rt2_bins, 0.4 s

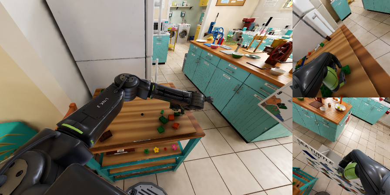R 479 -502 1288, 7 41 -91, 54 -78 -32, 0, tips 15 41 124, 19 54 125, 5 54 125, -13 51 121, -27 51 109. L 549 10 879, -1 0 -100, -80 -60 1, 4, tips 18 -33 107, 18 -61 108, 7 -44 71, -10 -40 65, -22 -40 58. Base. Head 24 41. Camera 101 30 1363, 69 30 -66, 40 -92 0

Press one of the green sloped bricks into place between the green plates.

0 128 128 128 128 128 128 254 128 128 128 128 128 128 128 128 128 128 128 128 128 128 128 128 128 144 128 128 128 243 128 128 128 128 128 128 128 128 129 128 128 128 128 128 128 128 128 128 128 128
